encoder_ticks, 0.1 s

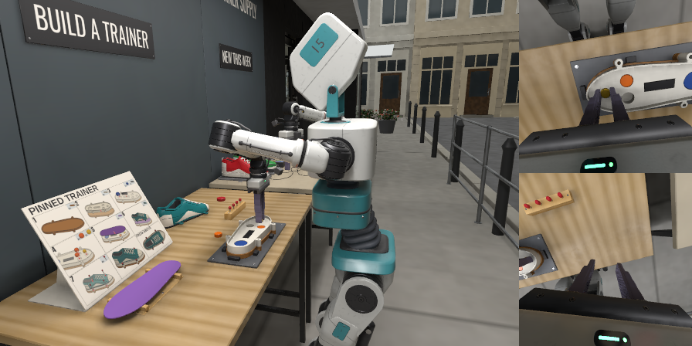R joints 113 76 -88 132 -69 104 -99, 301 -300 192, 0 0 -100, -38 -92 0, 51. L joints 105 15 -109 112 -82 71 94, 349 16 50, 0 0 -100, -1 100 0, 22. Torso joints 368. Base. Camera -77 1210 526, 33 -92 -23, -94 -33 -3
3335,2918,1050,3554,1264,3233,925,51,3239,2214,810,3320,1118,2858,3118,22,368,0,0,2048

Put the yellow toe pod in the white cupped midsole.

3335,2918,1050,3554,1264,3233,925,51,3239,2214,810,3320,1118,2858,3118,37,368,0,0,2048
